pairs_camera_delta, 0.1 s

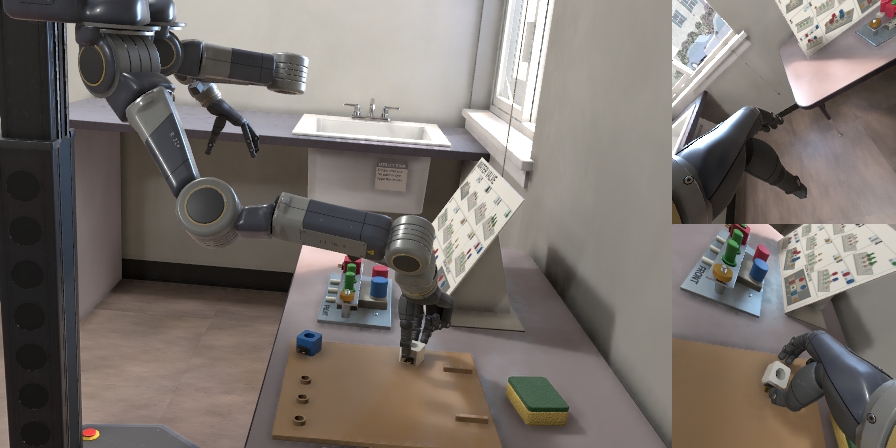R 132 202 1182, -8 96 28, 46 -21 86, 47, tips 15 16 124, 24 78 126, 6 78 125, -10 40 66, -21 39 59. L -276 -190 1828, -8 96 28, -99 -4 -12, 96, tips 15 12 123, 21 -106 124, 4 -106 125, -13 -107 122, -28 -104 102. Base. Camera 556, 8 -96 -28

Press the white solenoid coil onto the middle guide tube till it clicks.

R: position x=+0 y=+5 z=+1 rotation rx=+0.0 ry=+0.1 rz=-0.1 grip=-1 thumb thumb_x=+0 thumb_y=+0 thumb_z=+0 index index_x=+0 index_y=+0 index_z=+0 middle middle_x=+0 middle_y=+0 middle_z=+0 ring ring_x=+0 ring_y=+0 ring_z=+0 little little_x=-1 little_y=+0 little_z=+0 | L: position x=+0 y=+0 z=+0 | base forward=+0 left=+0 turn_left=+0.0
